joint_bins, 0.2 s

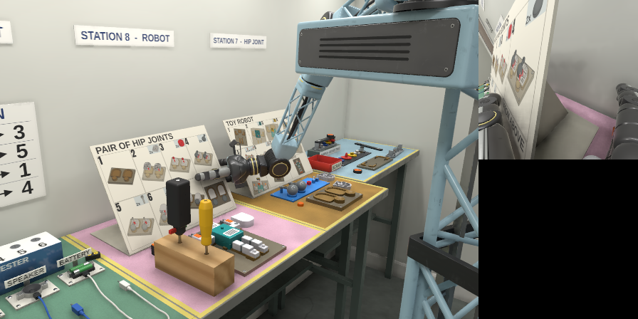R joints 18 98 17 65 -100 -67 124, 818 178 99, 30 94 -14, 91 -33 -26, 152, tips 0 -112 163, 30 110 169, 0 126 155, -30 124 158. Torso joints 820. Camera -384 599 510, 87 -42 -27, -43 -90 1

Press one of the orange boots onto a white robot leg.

128 128 128 128 128 128 128 255 128 128 128 128 128 128 128 128 128 128 129 127 128
